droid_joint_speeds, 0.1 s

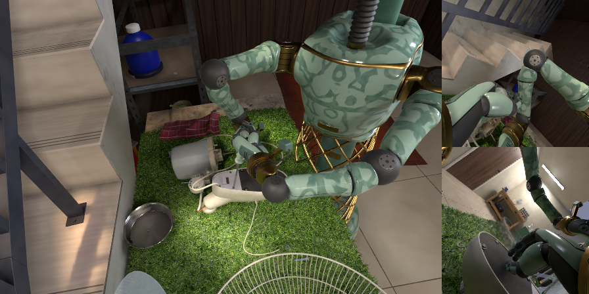R joints 104 17 -13 133 -71 83 -36, 285 -111 102, 36 35 -86, 37 79 48, 8, tips 12 29 103, 18 50 105, 4 50 105. L joints 72 -3 103 50 -26 -74 -9, 297 -141 286, -94 -31 -13, -30 95 -7, 0, tips 30 -58 87, 18 -34 57, 5 -35 56. Torso joints 471. Camera 730 144 740, -52 -48 -71, -60 79 -10

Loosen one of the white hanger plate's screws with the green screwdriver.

[-0.08, 0.01, 0.02, -0.07, 0.00, 0.00, 0.00, 0.67, 0.000, 0.000, 0.000, 0.000, 0.000, 0.000, 0.000, 0.000, 0.000, -0.50, 0.84, 0.06, 1.93, -0.37, 2.24, 0.49, 1.00, 0.000, 0.000, 0.000, 0.000, 0.000, 0.000, 0.000, 0.000, 0.000, 0.012]
